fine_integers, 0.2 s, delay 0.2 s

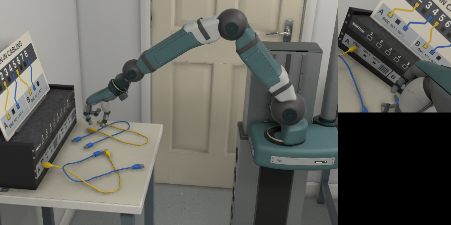R 15 -647 134, 4 -10 -99, -16 -98 9, 14, tips 15 26 124, 15 67 125, 6 44 74. Base. Camera 1584 -367 949, -90 -2 -44, -2 100 1
1481,-64682,13392,30389,-2367,670,1409,1518,2649,12402,1536,6729,12472,636,4387,7416,0,0,0

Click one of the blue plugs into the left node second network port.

370,-63846,10214,28328,-7570,4816,655,1563,3343,12250,1638,5900,12333,633,4391,7267,1,0,1
